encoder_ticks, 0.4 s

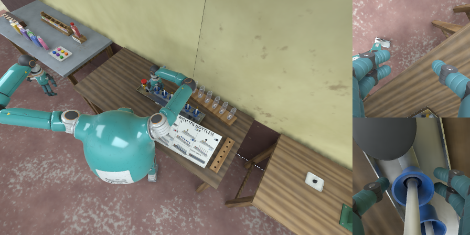R joints 90 54 -81 93 -91 77 -71, 501 -161 82, 1 1 -100, 64 -77 0, 60, tips 0 -39 146, 12 38 147, -12 38 147. L joints 87 122 -61 114 -64 97 32, 297 471 316, 1 0 -100, 97 24 1, 56, tips 0 37 145, 12 -36 147, -12 -36 147. Torso joints 470. Base. Camera -375 -317 1219, 48 -1 -88, 3 -100 3
3069,2658,1126,3108,1017,2930,1238,60,0,-39,146,12,38,147,-12,38,147,3037,3431,1353,3350,1318,3152,2410,56,0,37,145,12,-36,147,-12,-36,147,470,0,0,2048

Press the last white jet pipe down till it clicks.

3067,2660,1124,3109,1015,2931,1237,61,0,-39,146,12,39,147,-12,39,147,3040,3431,1358,3348,1320,3156,2412,56,0,37,145,12,-36,146,-12,-36,146,468,0,0,2048
